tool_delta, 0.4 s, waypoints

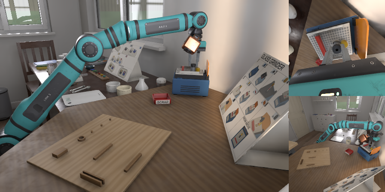R 264 253 1131, 0 100 0, 98 0 -21, 26. Base. Camera 414, 0 36 93, 100 0 0

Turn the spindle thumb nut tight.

R499500501500500568474 B500500500
